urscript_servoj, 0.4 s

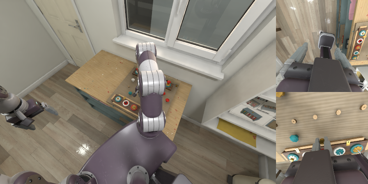R joints 38 35 39 99 -1 6 35, 313 -384 94, 0 0 -100, -95 -31 0, 17. L joints -2 13 2 110 0 55 2, 415 176 395, 0 0 -100, 0 -100 0, 94. Torso joints 803. Base. Head -43 57. Camera -7 -48 885, 40 -37 -84, -68 -73 0
servoj([0.6554, 0.6193, 0.6855, 1.7313, -0.0180, 0.1027, 0.6172]) # right
rq_move(209) # right
servoj([-0.0334, 0.2342, 0.0314, 1.9129, -0.0011, 0.9642, 0.0341]) # left
rq_move(0) # left
set_torso([0.803])
set_base([0.000, 0.000, 0.0000])
set_head([-0.7452, 1.0006])

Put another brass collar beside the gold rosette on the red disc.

servoj([0.5266, 0.5164, 0.8139, 1.7677, 0.0751, 0.0448, 0.6525]) # right
rq_move(228) # right
servoj([-0.0333, 0.2372, 0.0204, 1.9185, -0.0002, 0.9660, 0.0333]) # left
set_torso([0.802])
